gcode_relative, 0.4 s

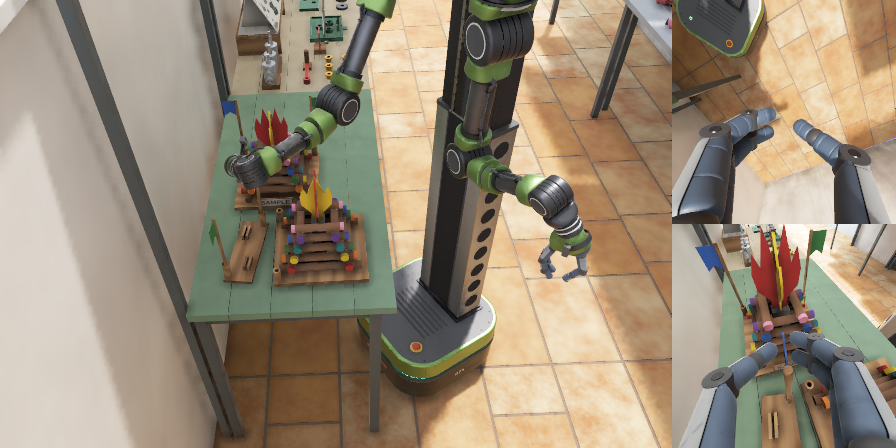R 527 -263 1082, -59 -61 -54, -74 68 4, 14, tips 0 -16 146, 12 15 147, -12 15 147. L 98 560 1084, 0 0 -100, -46 89 0, 20, tips 0 19 145, 12 -17 146, -12 -18 147. Base. Camera 1014 1087 2203, -35 -62 -71, -85 52 -4

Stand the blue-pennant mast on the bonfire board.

T1 G91 G1 X0.3 Y0.1 Z-12.8 A0.0 B0.0 C0.0 S0.0
T1 M100 (thumb) 0.0 6.1 0.0
T1 M100 (index) 0.0 -7.0 -0.9
T1 M100 (middle) 0.0 -7.5 -0.9
T2 G91 G1 X0.0 Y0.0 Z0.0 A0.0 B0.0 C0.0 S19.7
